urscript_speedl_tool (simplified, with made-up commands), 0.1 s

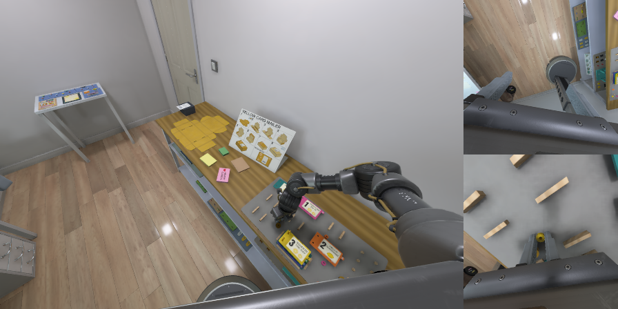R 244 798 314, 0 100 0, 94 0 35, 16. L -501 250 158, 0 100 0, 99 0 12, 110. Base. Head -7 46. Camera 820, 0 72 70, 100 0 0

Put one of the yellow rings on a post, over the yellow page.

right: speedl(in_tool([0.002, 0.000, -0.089, 0.00, -0.01, -0.09]), a=5)
right: rq_move(231)
left: speedl(in_tool([0.000, 0.000, 0.000, 0.00, 0.00, 0.00]), a=5)
left: rq_move(0)
set_base([0.000, 0.000, 0.00])
set_head([0.00, 0.00])
